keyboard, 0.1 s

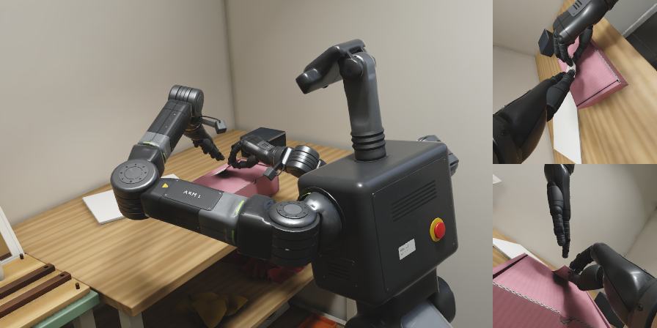R -77 578 1481, -63 61 49, -48 -79 37, 0, tips 15 42 124, 24 53 125, 6 53 125, -10 43 56, -22 41 51. L -184 554 1396, -38 93 -2, -47 -21 -86, 30, tips 55 -104 74, 27 -144 97, 4 -154 102, -18 -145 98, -40 -123 85. Base. Camera 701, -3 37 93, 100 8 0

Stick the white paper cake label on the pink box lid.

R> d2 f4 s1 L> d3 f16 w4 x1
